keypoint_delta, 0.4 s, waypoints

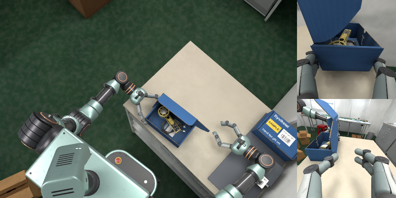R 327 1270 231, -68 29 67, 66 -17 74, 39, tips 0 -29 145, 12 28 147, -12 28 146. L 30 1373 341, 72 31 -62, -65 0 -76, 125, tips 0 73 146, 12 -70 146, -12 -69 147. Base. Camera 2234, 0 96 28, 100 0 0

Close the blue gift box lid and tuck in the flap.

R473499532502503500496505494t500500500i500500499m500500500 L499500499510500512491500489t500484505i500508503m500517504 B500500500
